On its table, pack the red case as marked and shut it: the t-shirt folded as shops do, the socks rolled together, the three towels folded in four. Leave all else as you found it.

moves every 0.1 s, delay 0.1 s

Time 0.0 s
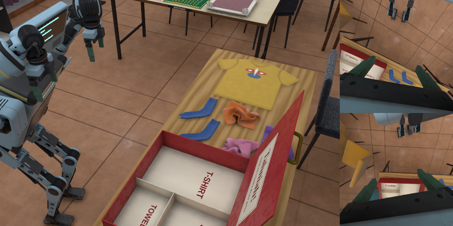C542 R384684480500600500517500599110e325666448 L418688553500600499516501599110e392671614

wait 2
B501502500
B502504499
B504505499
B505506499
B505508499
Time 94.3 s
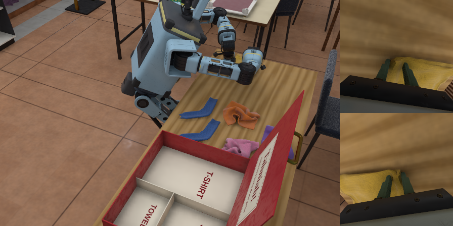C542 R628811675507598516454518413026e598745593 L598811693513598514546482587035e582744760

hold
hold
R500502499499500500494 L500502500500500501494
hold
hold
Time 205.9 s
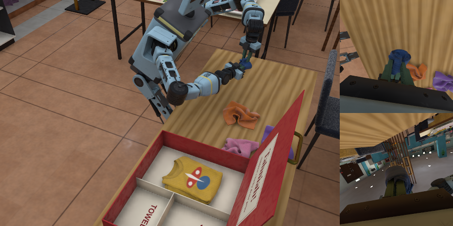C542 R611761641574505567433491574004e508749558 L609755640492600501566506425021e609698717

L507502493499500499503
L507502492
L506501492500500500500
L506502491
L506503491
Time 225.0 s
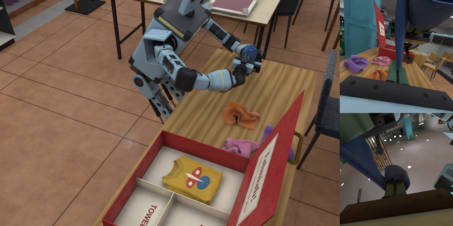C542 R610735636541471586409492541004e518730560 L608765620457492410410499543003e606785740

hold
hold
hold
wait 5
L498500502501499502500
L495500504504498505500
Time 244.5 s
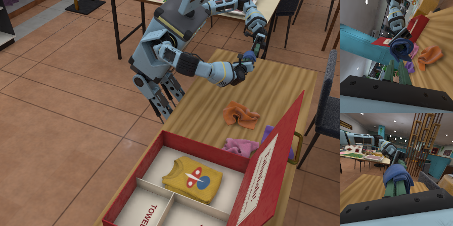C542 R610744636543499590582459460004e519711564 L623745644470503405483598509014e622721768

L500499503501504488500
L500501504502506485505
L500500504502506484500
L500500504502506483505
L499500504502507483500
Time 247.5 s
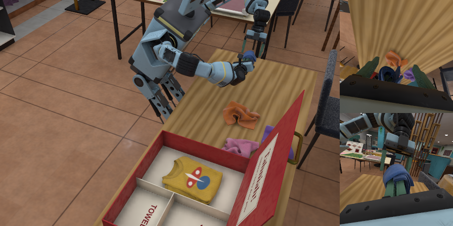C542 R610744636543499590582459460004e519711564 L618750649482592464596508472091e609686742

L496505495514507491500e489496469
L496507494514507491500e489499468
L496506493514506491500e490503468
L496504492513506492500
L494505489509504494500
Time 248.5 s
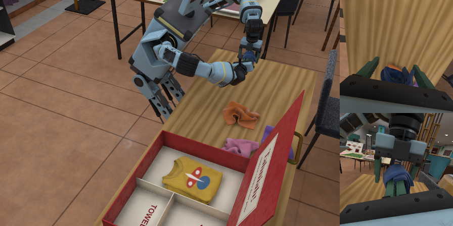C542 R610744636543499590582459460004e519711564 L612754640500600500590500457091e600687714

L499500500
hold
hold
hold
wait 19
L500500499500500500485
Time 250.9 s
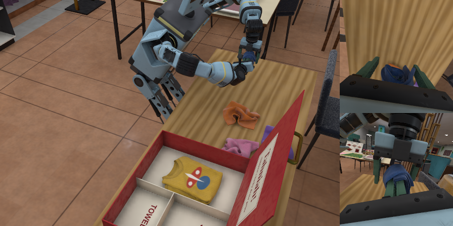C542 R610744636543499590582459460004e519711564 L612754639500600500590500457091e600687714

L499499498500500500470
L498499497
L499499496
hold
L500500500500500500497
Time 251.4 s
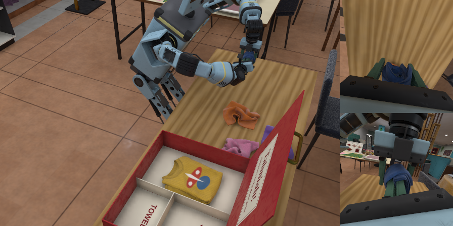C542 R610744636543499590582459460004e519711564 L612754638500600500590500457061e599687713

hold
L500500500500500500493
hold
L499500500500500500497
hold
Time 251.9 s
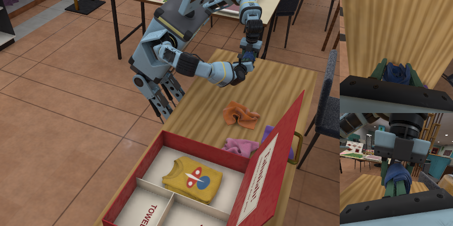C542 R610744636543499590582459460004e519711564 L612754638500600500590500457048e599687712

L500500500500500500494
L500500500
hold
hold
L498500500500501500492
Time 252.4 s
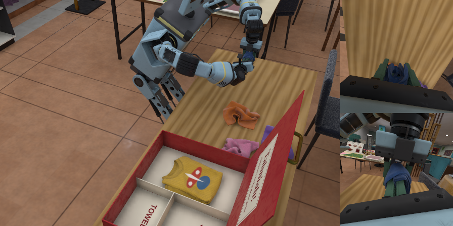C542 R610744636543499590582459461004e519711564 L612754638500600500590500457043e599687712

hold
hold
hold
L498500500500500501490
hold
hold
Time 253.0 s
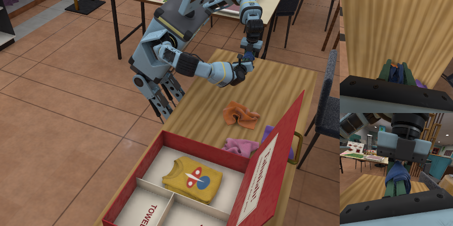C542 R609745636543499590582459461004e519711564 L612754638500600500590500457028e599688713

hold
L497500499500501500493
hold
L496500499
hold
L497500499500501500491
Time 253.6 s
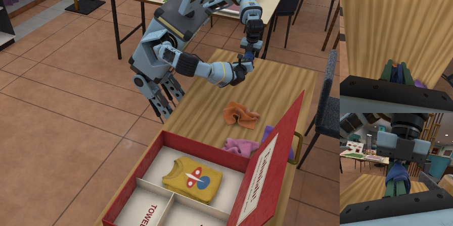C542 R609745635543499590582459460004e519711564 L612754638500600500590500457023e600688713

hold
L497500498
hold
L497500498500501500493
hold
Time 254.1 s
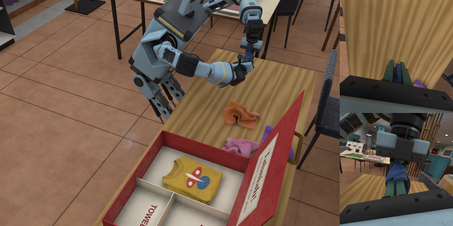C542 R609744635543499590582459460004e519711564 L612754638500600500590500457016e600687713

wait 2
L497500498500500500494
hold
L497500498500501500495
L497500498500501500495
L497500498500501501495
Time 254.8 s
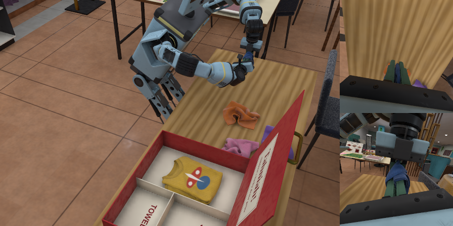C542 R610745635544499590582459460004e519711563 L612754638501600500590500457010e599687713

hold
hold
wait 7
R502500503500500500510
R501500502500500500505
hold
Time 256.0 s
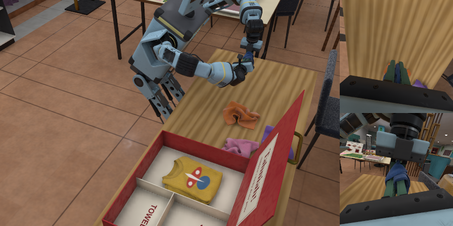C542 R609745635543499590582459460011e519711563 L613754638500600500590500457010e600688713

R501500500
R501500500
R501500500
R501500499
hold
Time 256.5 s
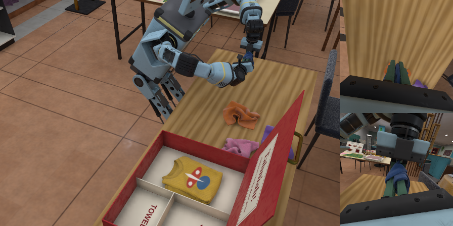C542 R609745635543499590582459460007e519711563 L612754638500600500590500457009e600688713

R501500499
R500500498
R499500496
R499500495
R498500493
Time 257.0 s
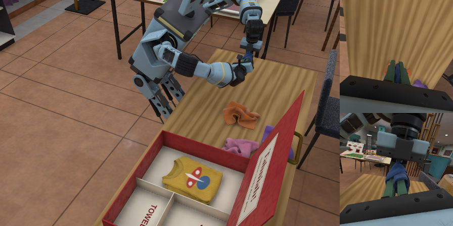C542 R609744634543499590582459460007e518711563 L612754638500600500590500457009e599688712

R497500491
R497501491
R497501491500500500500
R496500491
R496500491
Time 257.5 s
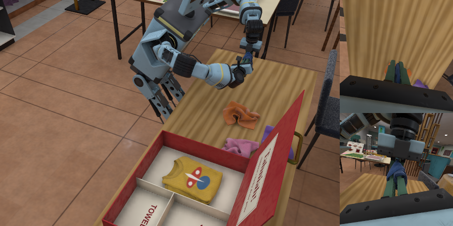C542 R607745630543499590582459460007e516711562 L612754637500600500590500456009e599688712

R495500491e492504496
R495500491e490506495
R495500490e492506496
R495500490
R495500491
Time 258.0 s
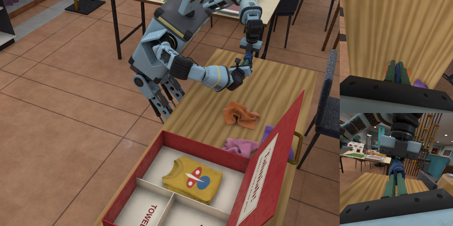C542 R605745625543499590582459460007e511713560 L612754638500600500590500456009e599688712

R495500491
R496500492
R498500496
hold
hold
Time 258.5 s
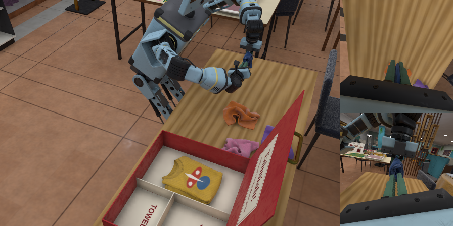C542 R603745620543499590582459460007e509713559 L612754638500600500590500456009e599688712

hold
R502499499501501501500
R504498498501503502500
R507497498501504503500
R511496496502506505500
R514496494504508506500
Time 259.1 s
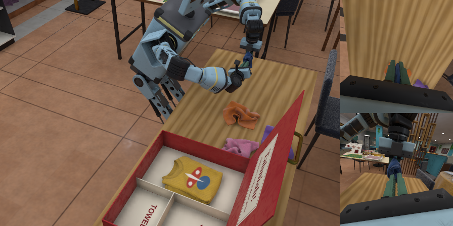C542 R604744620546500589582462457007e508713559 L612754638500600500590500456009e599688712

R515496493505510507500e497501499
R517495491505512509500e495503498
R518494489506513511500
R519494487508514512500
R520494485509515513500
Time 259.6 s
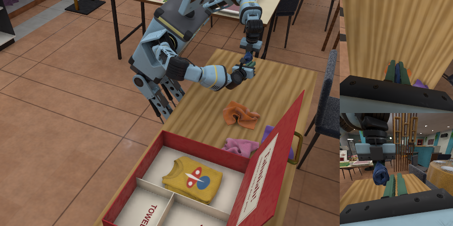C542 R614741616563501578576479439007e507713559 L612754638500600500590500456009e599688712

R519496483510516514500e496500499
R517497481512518515500e495503498
R515499479513519517500e494503498
R513501479514519518500e496501499
R510503479516519518500
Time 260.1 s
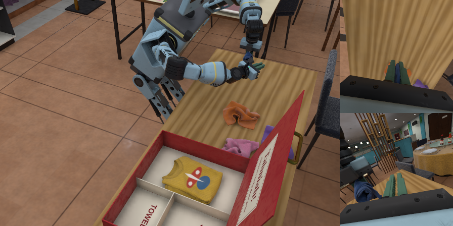C542 R624739607583510555554514417007e506713559 L612754638500600500590500456009e599688712

R505504479516520519500
R501507479517520520500
R496509481517520520500
R492512484517520521500e495500499
R487514486518520521500
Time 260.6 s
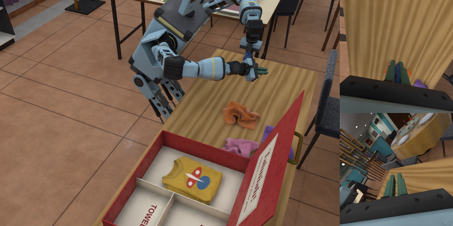C542 R627742595591531527508552415007e503712558 L612754638500600500590500456009e599688712

R482514489517520521500
R478514492516520522500e496498500
R474514495515519522500e497499500
R470514498514518522500e497499500
R467512499513518522500e496497500
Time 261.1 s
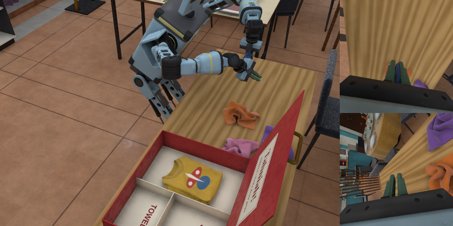C542 R617750589578562509453567443007e500711558 L612754638500600500590500456009e599688712

R464511501512517521500e496498500
R463508504510516521500e496498500
R462506505508515521500e498499500
R462503505507513520500e497499500
R462502505505512518500e497499500
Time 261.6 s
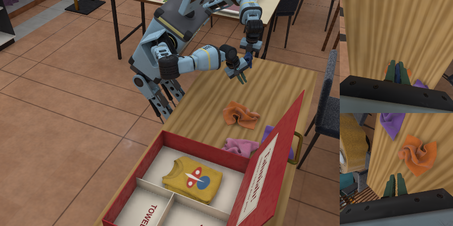C542 R597755590550587503416549477007e498711558 L612754638500600500590500456009e599688712

R463500504504511517500e497499500
R465498504503510516500e497499500
R468497504502509515500e499500500
R471497503501507514500e500500500
R474496502500506512500
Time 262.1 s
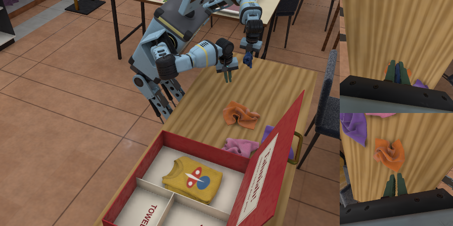C542 R577755591521598502402521499007e496711557 L612754638500600500590500456009e599688712

R478496502500505510500
R482496501500504509500
R485497501500503507500
R489497501500503505500
R493498500e502503500
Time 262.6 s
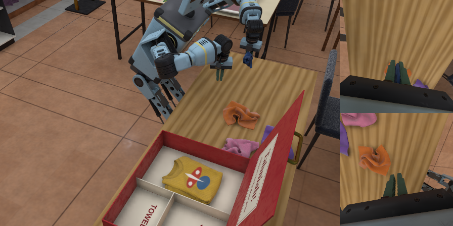C542 R565753592503600500400503509007e495710558 L612754638500600500590500456009e599688712

hold
R500500500500500501500
R500500500
hold
hold
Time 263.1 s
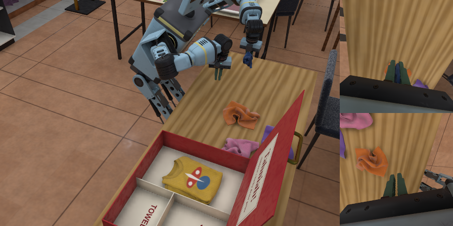C542 R564752592500600500401500510007e495710558 L612754638500600500590500456009e599688712

hold
B500498500
B500497500
B500495500
B500494500
B500493500
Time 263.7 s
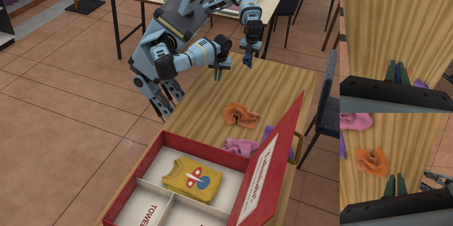C542 R563752590500600500401500510007e494710556 L611754636500600500590500456009e599688711

B500493500
B500492500
B500491500
B500490500
B500489500
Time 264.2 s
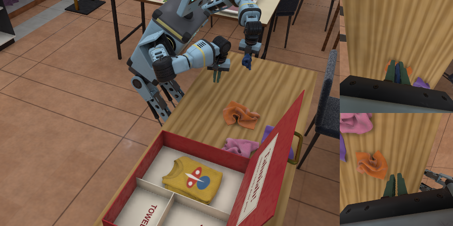C542 R561752586500600500401500510007e492710553 L609754632500600500590500456009e597688707

B499490500
B499490500
B500490500
B500491500
B500492500
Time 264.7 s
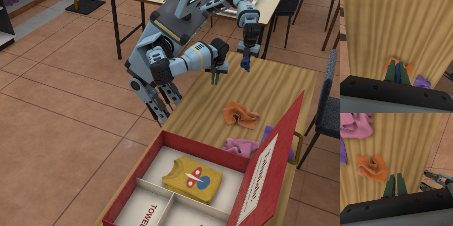C542 R558752581500600500401500510007e490710547 L606754627500600500590500456009e594688702

B500493500
B500494500
B500495500
B500496500
B500497500
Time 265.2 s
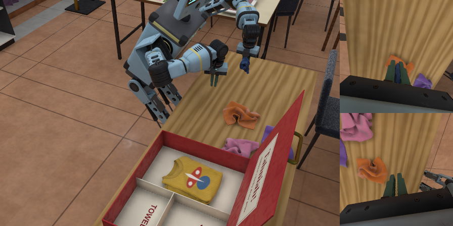C542 R557752578500600500401500510007e488710544 L605754624500600500590500456009e593688699

hold
B500499500
B500498500
B500497500
B500495500
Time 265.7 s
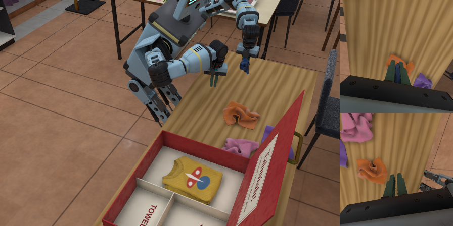C542 R556752577500600500401500510007e488710543 L604754623500600500590500456009e592688698

B500494500
B500493500
B500492500
B500491500
B500490500
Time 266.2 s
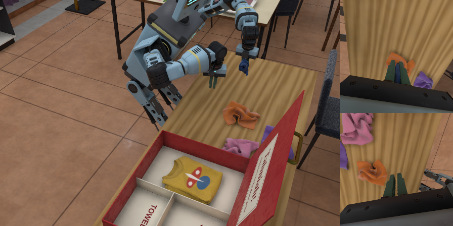C542 R555752574500600500401500510007e486710540 L603754620500600500590500456009e591688695

B500490500
B499490500
B499490500
B500490500
B500491500
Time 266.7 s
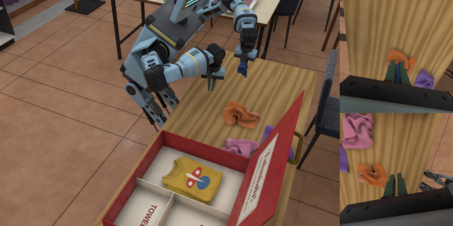C542 R552752569500600500401500510007e484710535 L600754615500600500590500456009e588688690

B500492500
B500492500
B500493500
B500494500
B500496500
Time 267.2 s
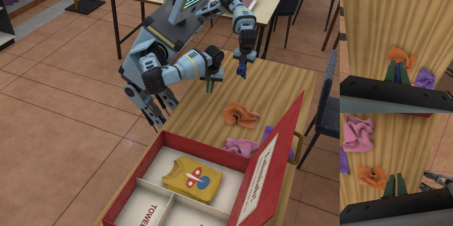C542 R550752565500600500401500510007e482710531 L598754611500600500590500456009e586688686

B500497500
L500500501
hold
B500499500
B500497500
B500495500
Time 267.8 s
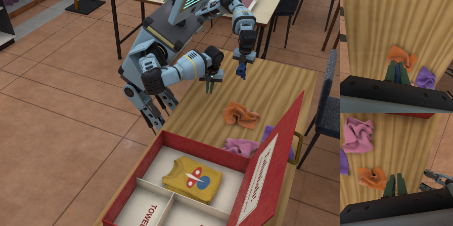C542 R550752564500600500401500510007e481710529 L598754610500600500590500456009e585688684

B500494500
B500493500
B500492500
B500491500
B500491500
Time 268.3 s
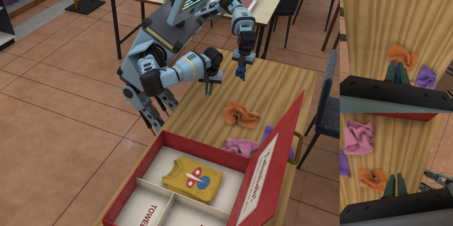C542 R548752561500600500401500510007e479710526 L596754607500600500590500456009e584688681

B500490500
B499490500
B499490500
B500490500
B500491500
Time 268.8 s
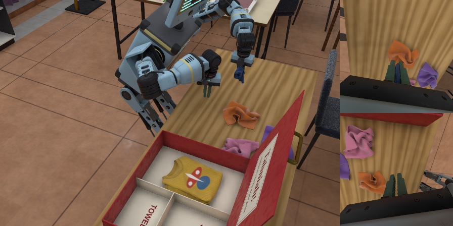C542 R546752556500600500401500510007e477710522 L594754602500600500590500456009e581688677

B500491500
B500492500
B500493500
B500494500
B500495500
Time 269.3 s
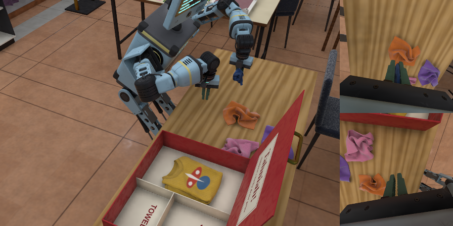C542 R543752552500600500401500510007e475710517 L591754597500600500590500456009e579688672

B500497500
B500498500
hold
B500499500
B500498500
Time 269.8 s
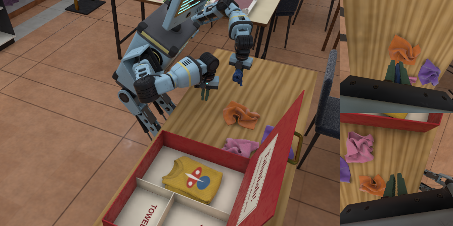C542 R543752550500600500401500510007e474710516 L591754596500600500590500456009e579688671

B500496500
B500494500
B500493500
B500492500
B500492500
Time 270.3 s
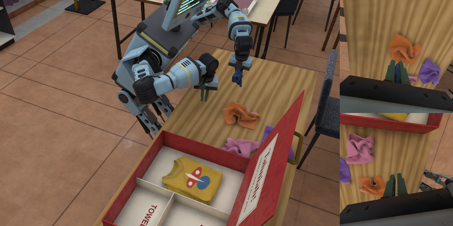C542 R542752548500600500401500510007e473710514 L590754594500600500590500456009e578688669

B500491500
B500490500
B499490500
B499490499
B500490499
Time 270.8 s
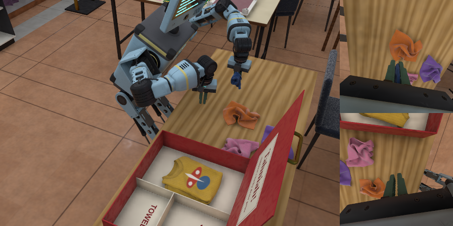C542 R540752543500600500401500510007e471710509 L588754589500600500590500456009e575688664

B500490500
B500491501
B500492500
B500493500
B500494500
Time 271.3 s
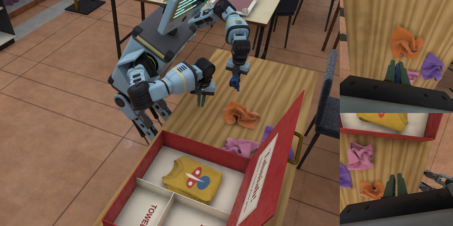C542 R537752539500600500401500510007e468710504 L585754584500600500590500456009e573688659

B500495500
B500497500
B500498500
hold
B500499500
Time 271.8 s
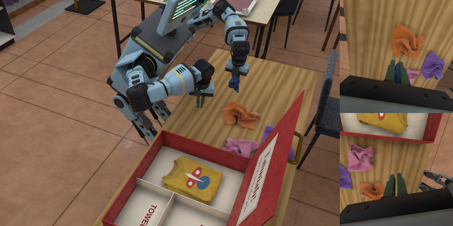C542 R536752537500600500401500510007e467710502 L584754582500600500590500456009e572688657

B500498500
B500496500
B500494500
B500493500
B500492500
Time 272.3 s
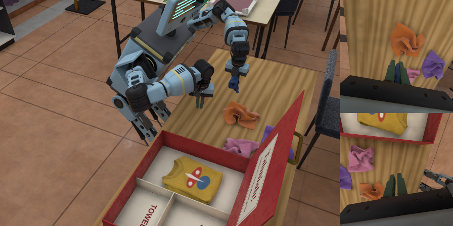C542 R535752535500600500401500510007e467710501 L583754581500600500590500456009e571688656

B500492500
B500491500
B500490500
B499490500
B499490500
